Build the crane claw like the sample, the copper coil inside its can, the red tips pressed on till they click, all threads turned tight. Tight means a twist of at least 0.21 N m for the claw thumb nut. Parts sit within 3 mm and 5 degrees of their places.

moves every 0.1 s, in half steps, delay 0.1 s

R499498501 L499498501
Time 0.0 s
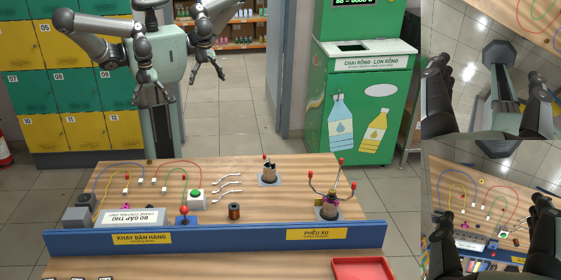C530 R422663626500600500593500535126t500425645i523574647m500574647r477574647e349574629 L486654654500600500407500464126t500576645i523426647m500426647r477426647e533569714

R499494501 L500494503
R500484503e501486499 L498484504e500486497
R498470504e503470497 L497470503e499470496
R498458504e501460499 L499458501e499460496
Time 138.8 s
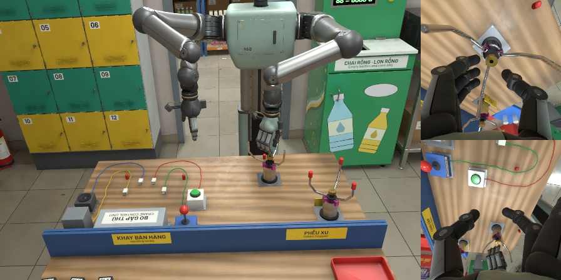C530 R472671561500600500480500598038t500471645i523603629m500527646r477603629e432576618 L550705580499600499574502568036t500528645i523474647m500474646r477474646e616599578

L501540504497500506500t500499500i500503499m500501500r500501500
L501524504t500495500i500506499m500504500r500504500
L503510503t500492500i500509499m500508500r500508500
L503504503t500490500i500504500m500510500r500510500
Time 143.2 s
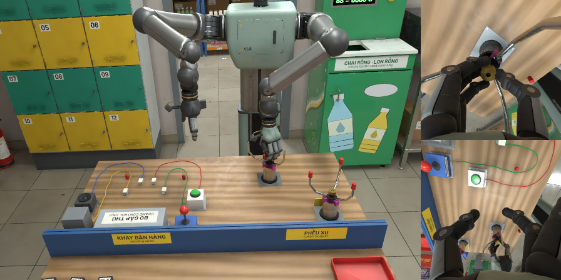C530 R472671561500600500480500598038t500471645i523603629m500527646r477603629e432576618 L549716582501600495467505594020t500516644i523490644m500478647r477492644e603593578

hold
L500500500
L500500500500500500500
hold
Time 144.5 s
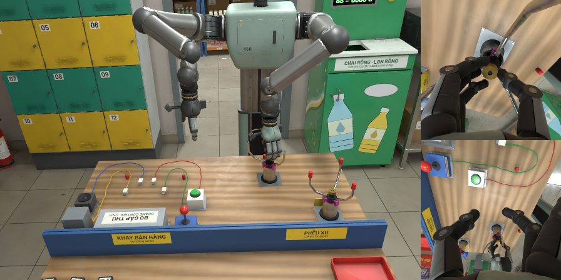C530 R472671561500600500480500598038t500471645i523603629m500527646r477603629e432576618 L550715581502600496451505587028t500521645i523487644m500475647r477489644e605596577

L501498499500386500500t500509500i500489502m500497500r500488502
L500500500500388500500t500504501r500492502
L500498500499388499500t500501500i500496501m500502500
L501498501499384499500t500499500m500503500
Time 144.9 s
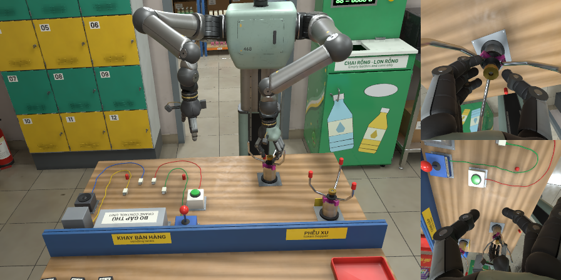C530 R472671560500600500480500598038t500471645i523603629m500527646r477603629e432576618 L549715581504600499402504519040t500529645i523476646m500471647r477476646e608603577

L501500501500386500500r500499500e514526501
L501500501500386500500r500499500
L503498500500386500500
L504498502500386500500
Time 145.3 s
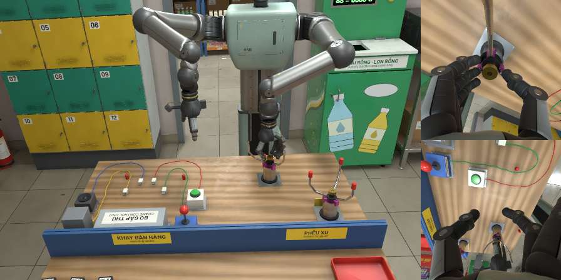C530 R472671560500600500480500598038t500471645i523603629m500527646r477603629e432576618 L549715580504600503423505437037t500528645i523475646m500474647r477474646e612609578

L504500502500388500500
L503500503500386500500e521520505
L503498503500384500500e513500502
L501498501500386500500
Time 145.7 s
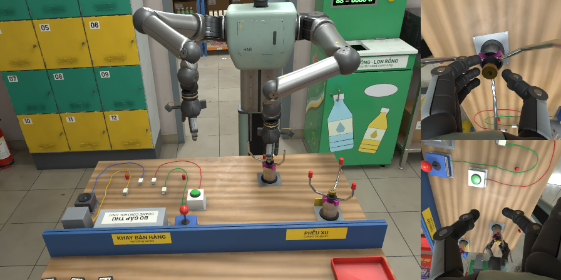C530 R472671560500600500480500598038t500471645i523603629m500527646r477603629e432576618 L550715580499600505497505400036t500528645i523475646m500474647r477474647e617613578

L504500502500386500500
L503498503500384500500e518518505
L503498503500388500500e507502502
L501498504500386500500
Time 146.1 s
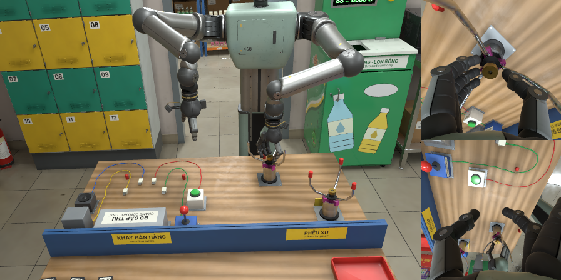C530 R472671560500600500480500598038t500471645i523603629m500527646r477603629e432576618 L550715580495600503575506434036t500528645i523475646m500474647r477474647e621616579

L501500504500386500500e510518505
L501500504501386499500e500502500
L503498503501386499500e496496498
L503498503500386500500
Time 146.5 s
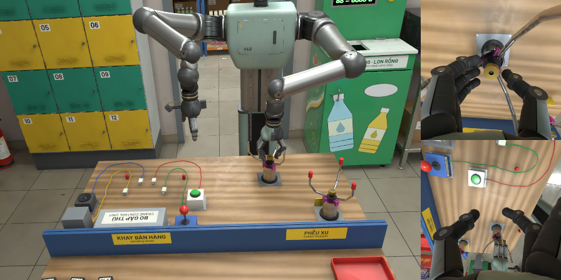C530 R472671561500600500480500598038t500471645i523603629m500527646r477603629e432576618 L550715581494600500599506514036t500528645i523475646m500474647r477474647e622617580

L501500504500386500500e490498498
L501500504500394500500t500499500i500501500m500501500r500501500
L501500504499434499500t500495500i500504500m500505500r500505500e490500498
L503502506500476500500t500492500i500508500m500508500r500508500e492490497
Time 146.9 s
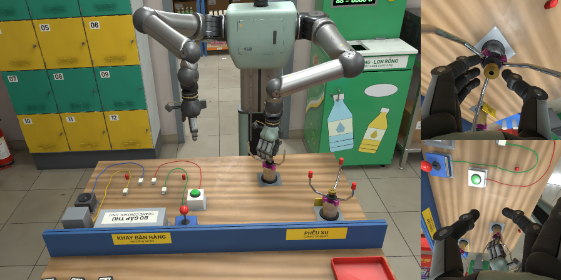C530 R472671560500600500480500598038t500471645i523603629m500527646r477603629e432576618 L550715581496600496559505580035t500528645i523475646m500474647r477475647e620618580

L503504506t500490500i500505500r500505500
L504504504t500495500i500505500m500505500r500505500e497486497
L504504504t500495500i500505500m500501500r500505500
Lt500496499i500502500m500504499r500502500
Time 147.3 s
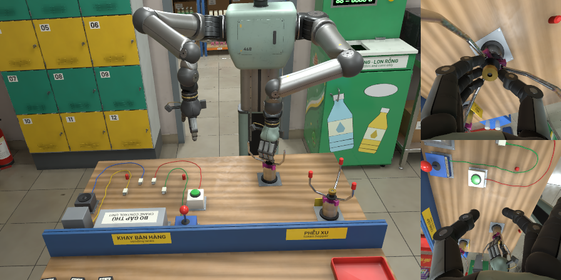C530 R472671560500600500480500598038t500471645i523603629m500527646r477603629e432576618 L550716581496600496556506583023t500520645i523482646m500479647r477482647e620615579

L504500504t500490496i500504498m500508497r500504498
L504500502500506500500t500485493i500506497m500512496r500506497
L506500500500542500500t500487494
L506498497500586500500t500487495i500505499m500514496r500505499
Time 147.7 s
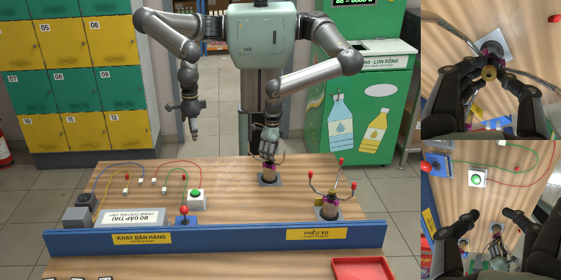C530 R472671561500600500480500598038t500471645i523603629m500527646r477603629e432576618 L550717582496600496557505582021t500517644i523486645m500478647r477486645e620615579

L504498496500606500500m500515496
L504498496499612501500
L503498494499610501500m500516496
L502498493500614500500
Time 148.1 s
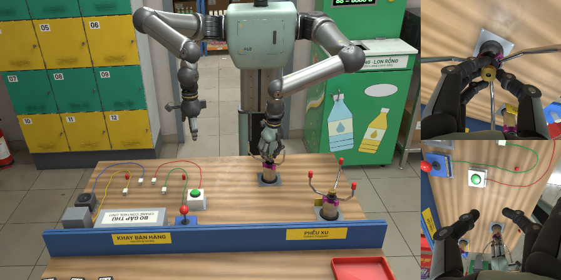C530 R472671561500600500480500598038t500471645i523603629m500527646r477603629e432576618 L551717581494600499599506513020t500516644i523491644m500478647r477491644e621611579

L499498493500616500500e479470495
L499498493500614500500i500501500m500518495r500501500
L497498494500614500500
L496498496499612501500e465468497
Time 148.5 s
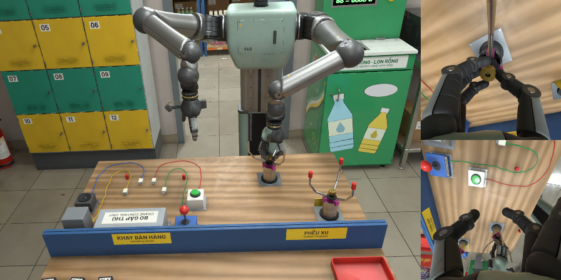C530 R472671561500600500480500598038t500471645i523603629m500527646r477603629e432576618 L551717580496600504574506433020t500515643i523491644m500477648r477491644e616605578

L496498496499614501500
L494498497497614500500
L494498500497616500500t500490497m500518495e449466501
L494498500500614500500t500491497i500499500m500516495r500499500
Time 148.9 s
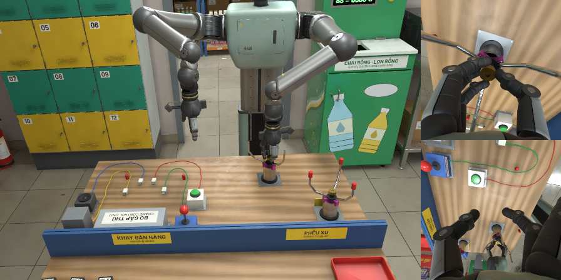C530 R472671561500600500480500598038t500471645i523603629m500527646r477603629e432576618 L550717580500600505497505400020t500515643i523492644m500477648r477492644e608597577

L496498501500614500500t500492497
L496498504499612501500t500493498i500498501m500515496r500498501e470486503
L497498506499614501500t500494498m500514496e480498502
L500498506499616501500t500495498i500498501e487504501
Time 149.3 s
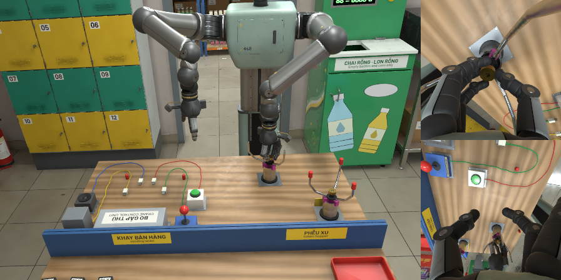C530 R472671561500600500480500598038t500471645i523603629m500527646r477603629e432576618 L549717580504600504422505437021t500515644i523491644m500477648r477490644e601593578

L500500506499614501500t500495498r500499500e490498501
L501500507500614500500t500496499i500498501m500513497r500498501e490502501
L501498507500614500500t500496499e516520496
L504500507500616500500i500499500m500515495e523526495
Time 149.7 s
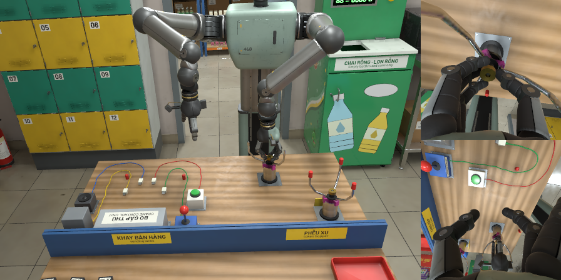C530 R472671561500600500480500598038t500471645i523603629m500527646r477603629e432576618 L548717581505600499402505519021t500516645i523489645m500477648r477489645e601595578

L505500506501614501500t500496499i500499500m500512497e517508498
L505500506501614501500t500497499i500499500m500511497r500499500e513502499
L505500506499616501500m500510497e508492500
L508500506499610501500i500499500r500499500
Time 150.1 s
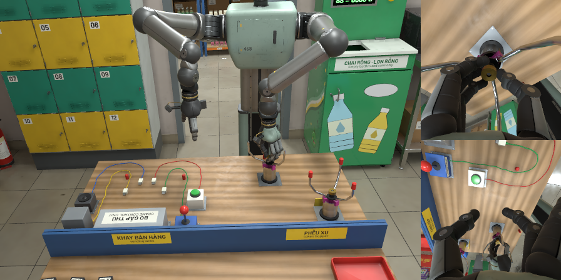C530 R472671560500600500480500598038t500471645i523603629m500527646r477603629e432576618 L549717582502600496451505587021t500517645i523488645m500478648r477488646e603595578

L507500505500576500500m500512496
Lt500495498
L503500503500506500500t500494498i500501500r500501500
Lt500493497m500513496r500501499
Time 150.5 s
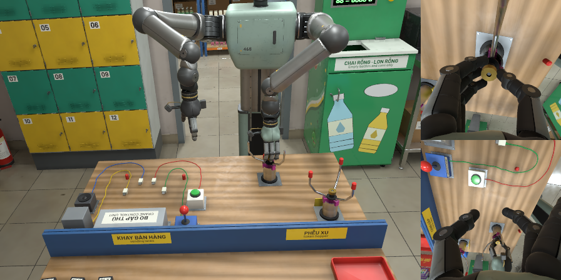C530 R472671560500600500480500598038t500471645i523603629m500527646r477603629e432576618 L549717582500600494493506600021t500518645i523487645m500479647r477487646e603592578

Lm500511497
L504498504501504499500t500497499m500505499r500500499
L504498504501508499500t500501500i500499500m500499500r500499501
L506498503501510499500i500498500r500498501
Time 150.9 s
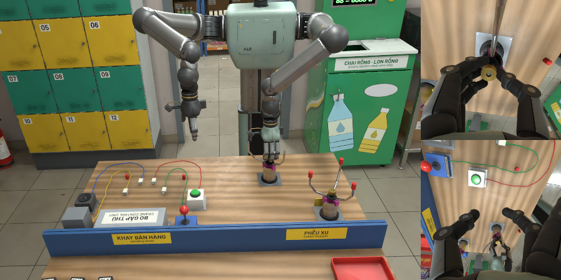C530 R472671560500600500480500598038t500471645i523603629m500527646r477603629e432576618 L550717582500600495495505600021t500517645i523488645m500478648r477488645e603592578

L506494500500508500500t500502500r500498501
L503492497500468500500t500502500i500497500m500500499r500498500
L499492496500416500500t500503500i500497500m500499499r500497500
L499494496497390500500t500507500i500493500m500495499r500492500
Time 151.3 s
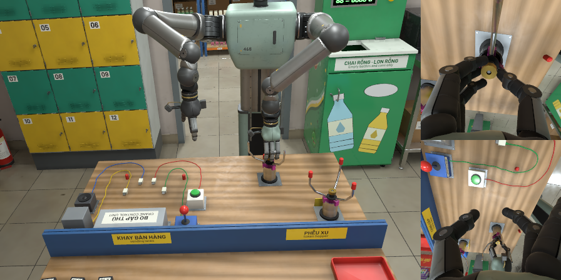C530 R472671561500600500480500598038t500471645i523603629m500527646r477603629e432576618 L550716582501600496480504598025t500520645i523486645m500476647r477486646e604593578

L500498500497388500500t500510500i500490501m500494500r500489501
L500498500499386499500t500509500i500491501m500497500
L500498500500384500500t500504500
L500500500500384500500m500502500
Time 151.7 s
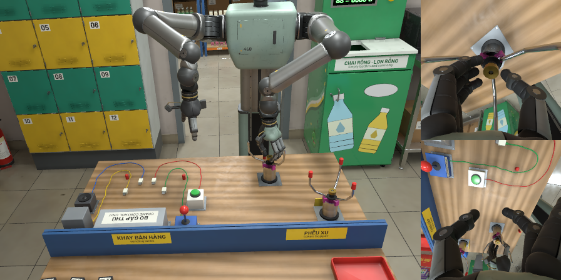C530 R472671560500600500480500598038t500471645i523603629m500527646r477603629e432576618 L550715581505600497419505558038t500528645i523477646m500472647r477477646e606599577

L501500501499386499500t500499500e511530500
L503498500499382499500i500499500r500499500
L503498500499384499500
L503500500499384499500t500499500
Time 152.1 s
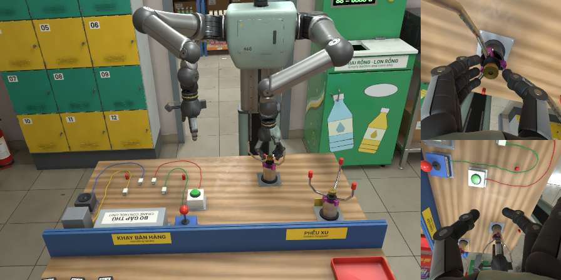C530 R472671561500600500480500598038t500471645i523603629m500527646r477603629e432576618 L550715581505600503407506463037t500529645i523475646m500473647r477475646e610608577

L501500501497386500500e522528504
L503498503499384501500
L504498502500386500500e522518504
L504500502499386499500e515504502
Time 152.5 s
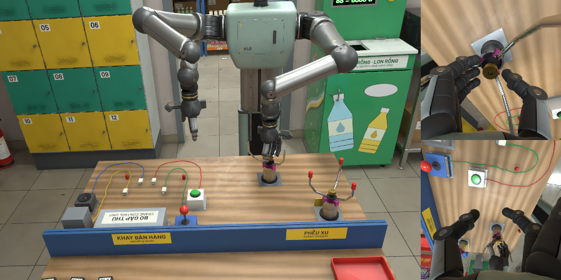C530 R472671560500600500480500598038t500471645i523603629m500527646r477603629e432576618 L550715581501600505469506405037t500528645i523474646m500474647r477474646e616613578

L501498501499386499500
L503498503500386500500e521520505
L504500504500384500500e521516505
L503498503500384500500e513502502
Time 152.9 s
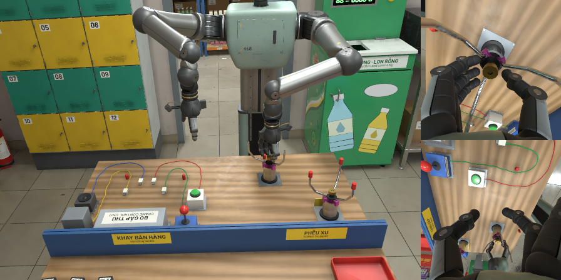C530 R472671561500600500480500598038t500471645i523603629m500527646r477603629e432576618 L550715581497600505553505415036t500528645i523474646m500474647r477474646e620616579

L503498503500384500500
L503500503499384499500
L501500504499382499500e507520505
L503498503499386499500e499494499
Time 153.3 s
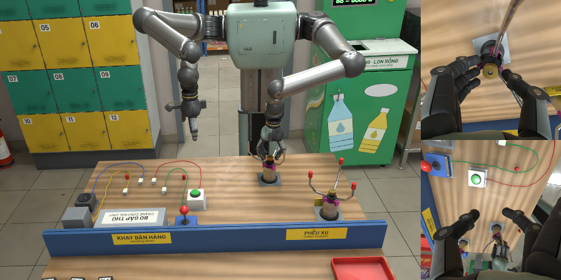C530 R472671560500600500480500598038t500471645i523603629m500527646r477603629e432576618 L550716581495600501599505487036t500528645i523474646m500474647r477474646e622619580

L503498503500390500500
L500498503500390500500e494504500
L501500504499392499500t500499500m500501500e483496496
L500500503499420499500t500496500i500503500m500505500r500504500e485488495
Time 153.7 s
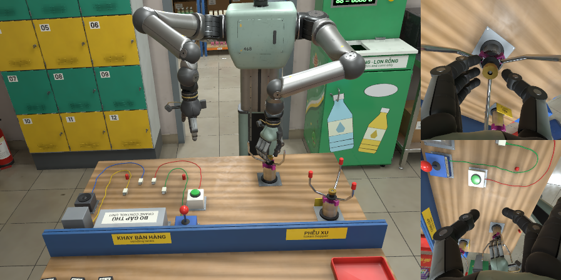C530 R472671561500600500480500598038t500471645i523603629m500527646r477603629e432576618 L550715581496600498581505558036t500528645i523474646m500474647r477474646e622619580

L503502506500466500500t500492500i500507500m500508500r500507500
L503504506t500494500i500510500m500506500r500510500e497488497
L505504506t500494500i500504500m500506500r500505500e497486497
L505504506500500500500t500494500i500504500m500501499r500505500e499494499
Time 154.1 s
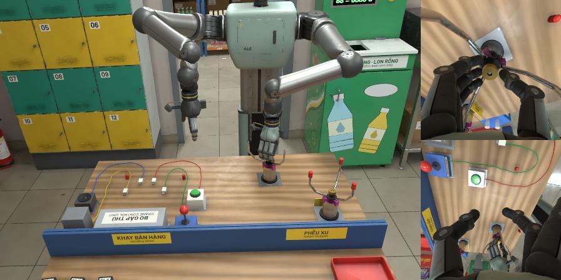C530 R472671560500600500480500598038t500471645i523603629m500527646r477603629e432576618 L550716581497600496556505583026t500522645i523480646m500478647r477480647e620616579

Lt500497499i500499500m500503499r500500499e500500500
Lt500493497i500502499m500507498r500502499
Lt500488495i500505498m500511497r500505498
L504500502500530500500t500486494i500507498m500513496r500507498
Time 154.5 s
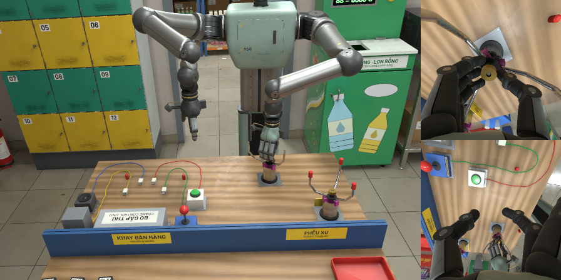C530 R472671560500600500480500598038t500471645i523603629m500527646r477603629e432576618 L550717582497600496556505583022t500517644i523483646m500477647r477484646e619616579

L506500500500576500500
L506498497501602501500t500490496m500514496e503476497
L504498496501608501500t500492497i500501500r500501500
L504498496501610501500t500490496i500502500m500515496r500501500
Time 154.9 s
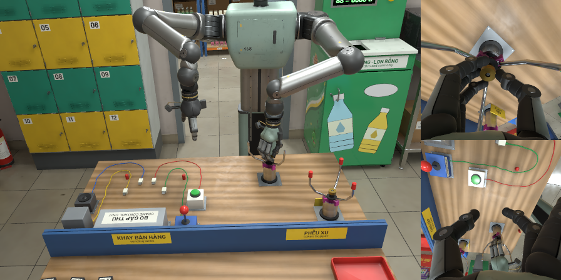C530 R472671561500600500480500598038t500471645i523603629m500527646r477603629e432576618 L551717581495600498592505539021t500515644i523489644m500477647r477490644e620611579

L502498496500612500500t500488495m500516495r500502499
L502498496500616500500
L500498497501614501500t500488495i500502499m500517495
L499498496501616501500r500501500e471472495
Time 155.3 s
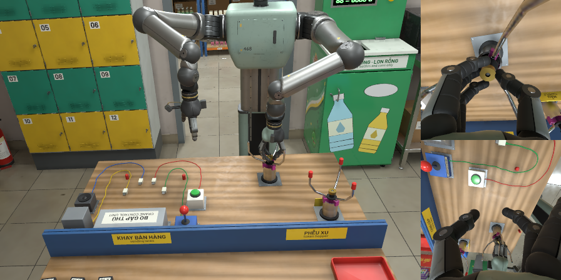C530 R472671560500600500480500598038t500471645i523603629m500527646r477603629e432576618 L551717580495600503590505456020t500515643i523491644m500477647r477492643e618607578

L497498497500612500500
L497498500499614501500m500518495
L497498500499614501500e460466498
L497498500500612500500
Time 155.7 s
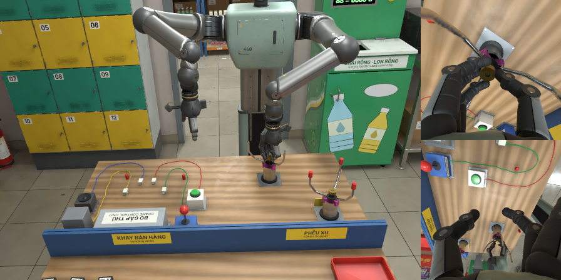C530 R472671560500600500480500598038t500471645i523603629m500527646r477603629e432576618 L550717580498600505524506403020t500515643i523492643m500477647r477492643e610599577

L497498503500612500500
L497498503500612500500
L498498504500612500500t500489496
L500498506501614501500t500491497i500499501m500517495r500499501e480494502
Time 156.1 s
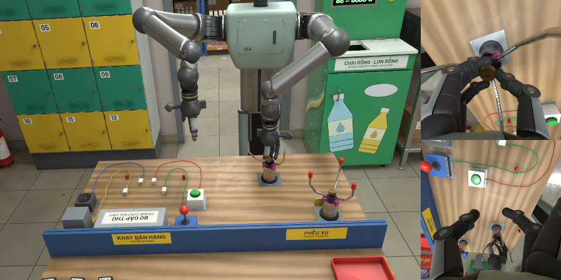C530 R472671561500600500480500598038t500471645i523603629m500527646r477603629e432576618 L549717580503600505443506418020t500515643i523492643m500477648r477492643e601593578

L501498507501614501500t500493498i500498501m500516496r500498501e487504501
L501498507501612501500t500492497i500499501m500516495r500499501e490500501
L501500507499614501500t500490496m500517495e490496501
L502498509499614501500t500491497m500514496e509514498
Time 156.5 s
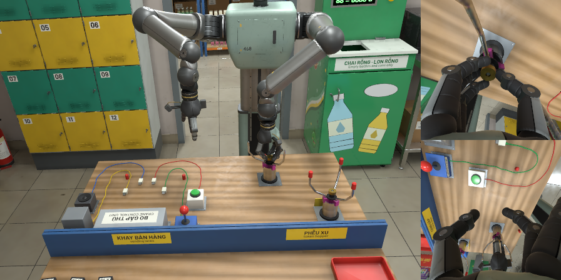C530 R472671561500600500480500598038t500471645i523603629m500527646r477603629e432576618 L548717581505600501401506490021t500516644i523490644m500477648r477491644e599593578

L504500507501616501500t500492497e526532495
L507500507501616501500t500493497i500499500m500513496r500499500e517518498
L507498507501616501500t500494498e513504499
L508500506500612500500t500495499i500498501m500512497r500498501e506494500
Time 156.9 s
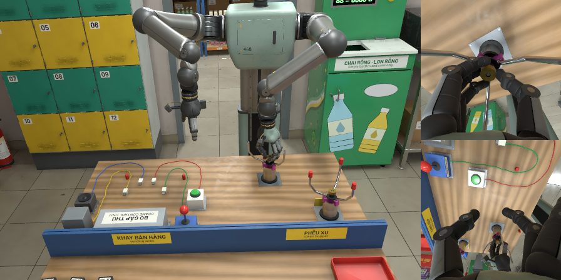C530 R472671560500600500480500598038t500471645i523603629m500527646r477603629e432576618 L549717582504600497428505570021t500516644i523490645m500477648r477491645e603596577

L508500506500614500500t500494498m500513496r500499500
L507498505500588500500t500492497i500500501m500514496
L506498503501544501500t500493498m500513497
Lt500495499i500499500m500512497r500499501
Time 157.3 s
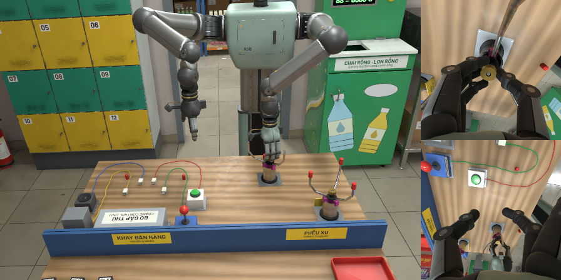C530 R472671561500600500480500598038t500471645i523603629m500527646r477603629e432576618 L550717582501600494491506599021t500516645i523489646m500478648r477490645e603592578

Lt500497499m500511497
hold
L504500504500502500500t500498499m500506499
L503498503500508500500t500499500i500501500m500500501r500501499
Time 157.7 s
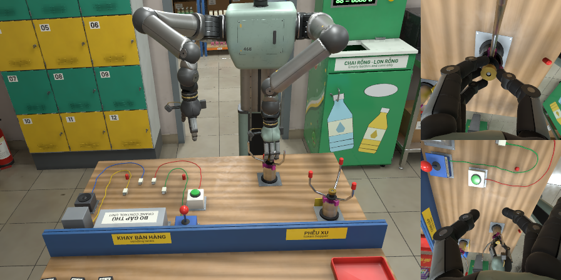C530 R472671560500600500480500598038t500471645i523603629m500527646r477603629e432576618 L550717582500600495494505600022t500517645i523488646m500478648r477489646e603592578

L503498503500510500500t500501500i500501500m500499500r500500499
L503496500500510500500i500499500r500499499
L503494497500482500500t500501500m500500499r500498500
L502492496500432500500t500502499i500498500m500499499r500498500
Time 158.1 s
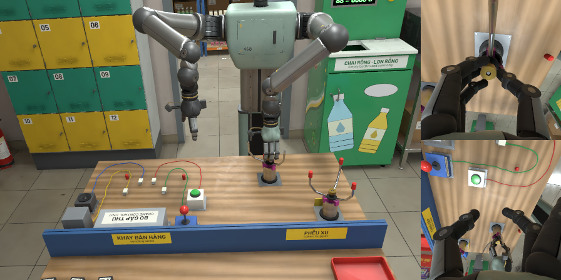C530 R472671561500600500480500598038t500471645i523603629m500527646r477603629e432576618 L550717582500600495498505600024t500518645i523488646m500476648r477489645e603592578

L499492496500400500500t500505499i500494500m500495499r500494500
L499496499499390499500t500509499i500489500m500493499r500489501
L499498499499386499500t500510500i500489501m500495500r500488502
L500500500499386499500t500507500i500492501m500499500
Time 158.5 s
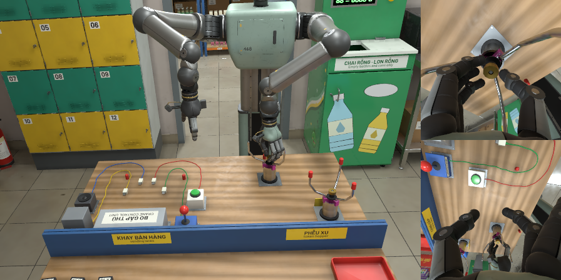C530 R472671560500600500480500598038t500471645i523603629m500527646r477603629e432576618 L549716581504600497424505565038t500526645i523479646m500471647r477479646e605598577

L501498501499386499500t500502500m500502500
L503498503497386500500t500499500i500498500m500503499r500498500
L503498500497388500500e514524501
L503500500500388500500i500499500m500502500r500499500
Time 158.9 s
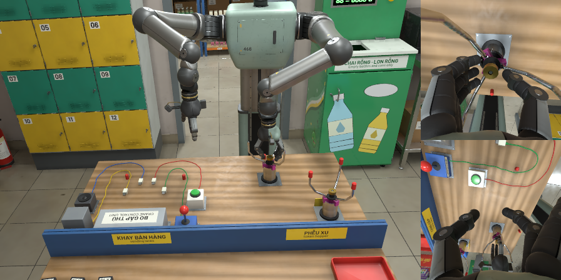C530 R472671561500600500480500598038t500471645i523603629m500527646r477603629e432576618 L550715581505600501402505483038t500528645i523475646m500473646r477475647e609605577

L501500501500390500500
L503500500499388499500
L503498500499388499500
L504498502500388500500
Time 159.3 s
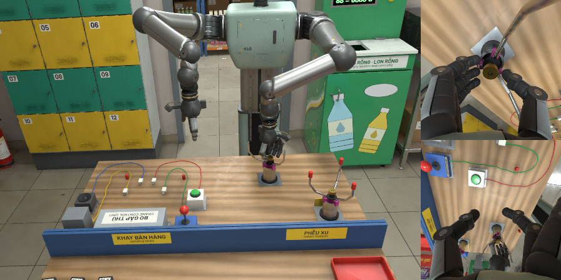C530 R472671560500600500480500598038t500471645i523603629m500527646r477603629e432576618 L550716581503600505447506415036t500528645i523474646m500474647r477474647e613612578

L503498503500386500500e518508502
L504500502499388499500e514496501
L501498501499388499500
L503498503500388500500
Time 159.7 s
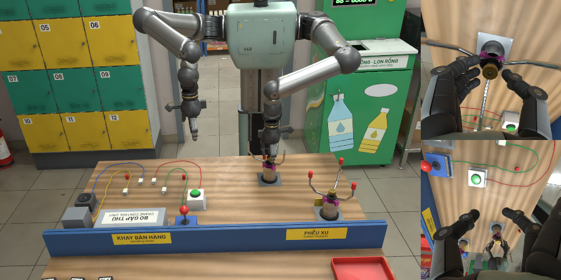C530 R472671561500600500480500598038t500471645i523603629m500527646r477603629e432576618 L550716581499600506520506402036t500528645i523474646m500474647r477474647e617613578

L504498502499388499500e517508504
L503500503499386499500e510500502
L501498504499386499500
L503500506500388500500e507504502
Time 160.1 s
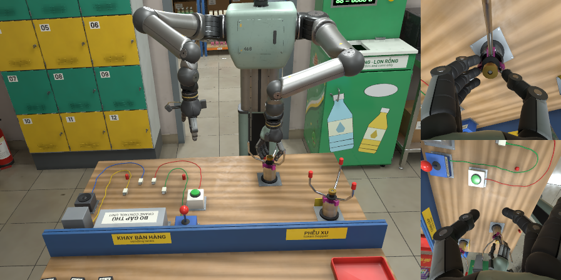C530 R472671560500600500480500598038t500471645i523603629m500527646r477603629e432576618 L550716581496600502592505461036t500528645i523474646m500474647r477474647e621617580

L503500503499414501500t500497500i500503500m500504500r500503500
L503502497499458501500t500493500i500506500m500507500r500507500
L504506499500490500500t500490500i500510500m500507500r500510500
L504504496t500495500i500504500m500506500r500505500
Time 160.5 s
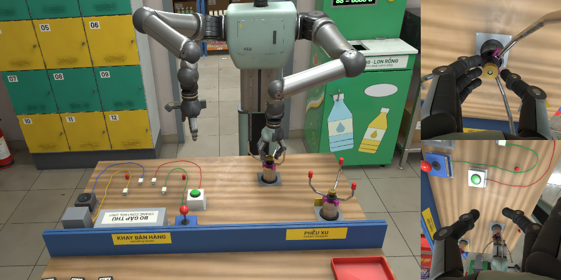C530 R472671561500600500480500598038t500471645i523603629m500527646r477603629e432576618 L550716580495600500600505499026t500523645i523480646m500479647r477480647e622617580

L504504499t500495500i500505500m500501500r500505500
L506502500t500499500i500501500m500503499r500501500e496494498
Lt500493498i500503499m500506498r500503499
L503500500t500488495i500505498m500510497r500506498
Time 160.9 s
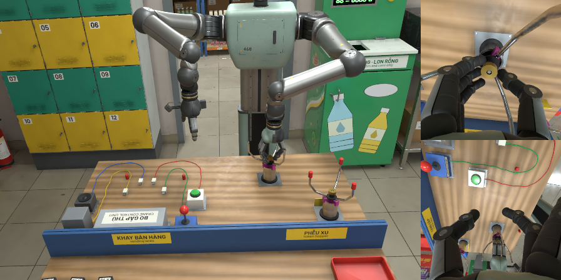C530 R472671561500600500480500598038t500471645i523603629m500527646r477603629e432576618 L551717580495600500600505499023t500519645i523483646m500478647r477484646e622616580

L501500501500524500500t500485493i500507497m500512496r500507497
L499498499500566500500t500487494
L496498498500594500500t500487495i500505499m500514496r500504499
L494498500500604500500e478474493
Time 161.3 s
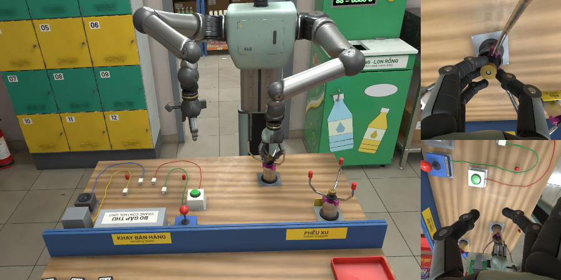C530 R472671560500600500480500598038t500471645i523603629m500527646r477603629e432576618 L550717579496600502591505458020t500516643i523487645m500478647r477490644e620614579

L496498501501606501500m500515496
L494498503501604501500t500487495r500501500
L496498504500606500500e465470494
L497498506499606501500
